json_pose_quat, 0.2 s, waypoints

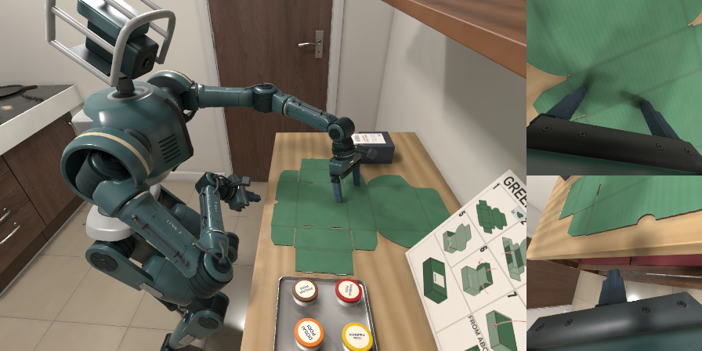R 324 72 753, 59 49 -64, 31 -87 -38, 0. L 627 60 797, 17 -14 -98, -62 -78 0, 100. Base. Camera 453 -740 1417, -10 82 -57, 100 8 -6
{"right": {"position": [0.324, 0.072, 0.753], "rotation": [0.239, -0.903, -0.079, -0.349], "gripper": 0.000}, "left": {"position": [0.627, 0.060, 0.797], "rotation": [0.037, 0.939, -0.327, 0.103], "gripper": 0.100}, "base": [0.000, 0.000, 0.000]}

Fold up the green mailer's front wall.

{"right": {"position": [0.325, 0.072, 0.753], "rotation": [0.239, -0.903, -0.078, -0.348]}, "left": {"position": [0.610, 0.067, 0.788], "rotation": [0.038, 0.941, -0.327, 0.082]}}
